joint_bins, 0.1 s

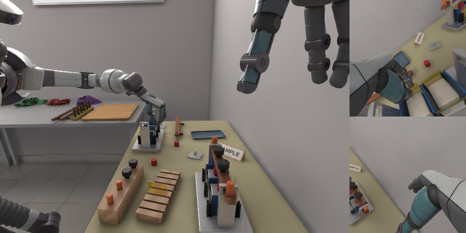R joints 23 110 19 91 105 -64 8, 680 -611 430, 0 0 -100, 100 0 0, 119, tips 21 -14 152, 30 130 154, 6 130 155. L joints 101 57 -76 118 56 -61 39, 709 160 98, 4 -1 -100, -90 44 -4, 0, tips 21 -48 153, 34 -67 154, 8 -67 155. Torso joints 406. Base. Camera 446 -784 461, 35 88 -32, 93 -37 -2

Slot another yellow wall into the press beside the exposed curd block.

128 128 128 128 128 128 128 255 128 128 128 128 128 128 128 128 128 127 128 128 128 127 129 128 0 128 128 128 128 128 128 128 128 128 128 128 128 128
